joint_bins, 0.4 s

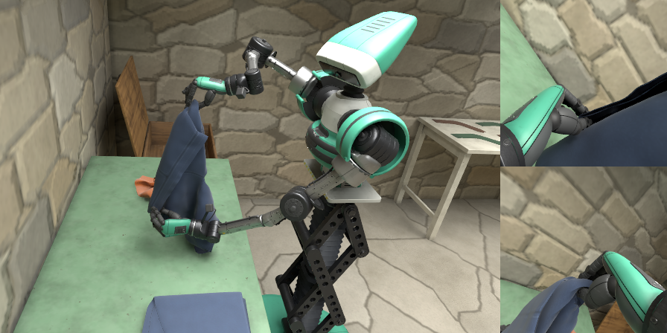R joints 117 32 -100 118 -139 94 -82, 514 -66 1341, 55 -14 -82, 80 -20 57, 0, tips 15 34 123, 22 49 125, 4 44 124, -12 47 122, -28 85 110. L joints 31 -9 -35 27 35 40 74, 619 -35 961, 64 -76 12, -77 -64 -1, 0, tips 16 -37 126, 21 -51 126, 7 -49 126, -12 -47 122, -28 -49 109. Torso joints 428. Base. Camera 566 1079 1750, -21 -86 -47, -98 18 11

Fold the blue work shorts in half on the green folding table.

128 128 128 128 128 128 128 0 128 128 128 128 128 128 128 128 128 128 128 128 128 128 128 128 128 128 128 128 128 128 0 128 128 128 128 128 128 128 128 128 128 128 128 128 128 128 128 128 128 128
